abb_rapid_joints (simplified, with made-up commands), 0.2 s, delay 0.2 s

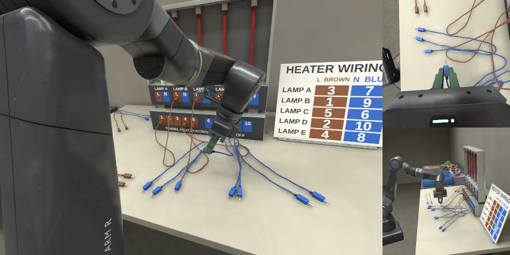R joints 26 30 73 26 82 -103, 518 -181 116, 12 42 -90, 95 -30 -1, 12. Torso joints 322. Base. Camera 45 -176 430, 89 8 -45, 5 -99 -9
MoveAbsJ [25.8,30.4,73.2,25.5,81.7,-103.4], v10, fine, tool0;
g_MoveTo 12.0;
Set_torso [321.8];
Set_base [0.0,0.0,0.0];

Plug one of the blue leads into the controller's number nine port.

MoveAbsJ [27.0,29.3,74.4,25.3,66.5,-72.0], v150, fine, tool0;
g_MoveTo 0.0;
Set_base [-0.1,0.0,0.0];
